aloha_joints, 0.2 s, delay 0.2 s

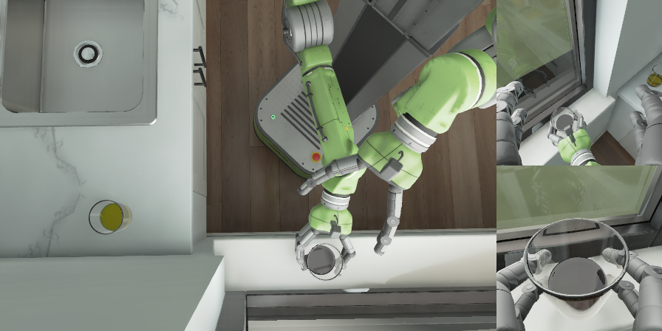R joints -58 -18 71 44 134 45 -63, 489 281 83, 75 51 -42, 57 -82 0, 60, tips 18 -41 146, 18 36 146, -18 39 146, -18 -43 146. L joints -17 -44 90 122 100 144 -148, 414 194 370, 84 13 -52, 9 -99 -10, 126, tips 18 74 147, 18 -74 147, -18 -74 147, -18 74 147. Torso joints 750. Camera 527 82 1016, -9 -8 -99, -70 72 1
[-0.299, -0.766, 1.574, 2.132, 1.740, 2.512, -2.592, 1.00, 0.018, 0.074, 0.147, 0.018, -0.074, 0.147, -0.018, -0.074, 0.147, -0.018, 0.074, 0.147, -1.006, -0.310, 1.237, 0.762, 2.335, 0.788, -1.107, 0.48, 0.018, -0.041, 0.146, 0.018, 0.036, 0.146, -0.018, 0.039, 0.146, -0.018, -0.043, 0.146, 0.750]

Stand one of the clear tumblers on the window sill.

[-0.298, -0.766, 1.572, 2.134, 1.742, 2.512, -2.592, 1.00, 0.018, 0.074, 0.147, 0.018, -0.074, 0.147, -0.018, -0.074, 0.147, -0.018, 0.074, 0.147, -1.004, -0.279, 1.205, 0.740, 2.339, 0.760, -1.094, 0.36, 0.018, -0.025, 0.144, 0.018, 0.011, 0.140, -0.018, 0.012, 0.140, -0.018, -0.016, 0.141, 0.750]
